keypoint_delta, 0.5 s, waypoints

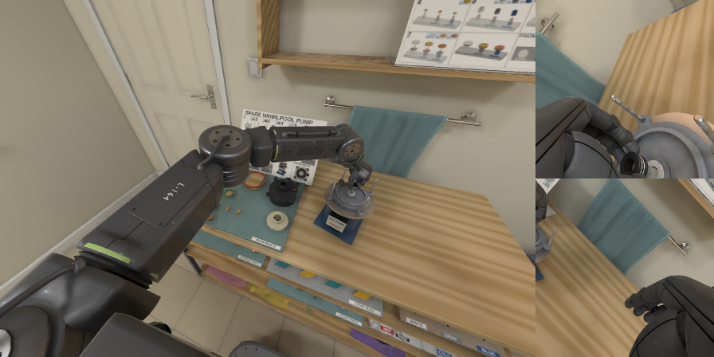R 477 228 146, 0 100 0, 31 0 95, 81, tips 13 -10 103, 18 89 104, 3 90 105, -11 90 102, -24 88 86. L 283 406 419, -1 100 1, -92 0 -40, 15, tips 13 -24 104, 20 -52 105, 5 -52 106, -9 -34 50, -18 -34 46. Base. Head 18 42. Camera 611, 0 67 74, 100 0 0

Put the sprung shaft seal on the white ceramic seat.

R500500500500500500500500500 L500506500513500506487500494t501493498i499503499m500504499r500500500l500500500 B500500500
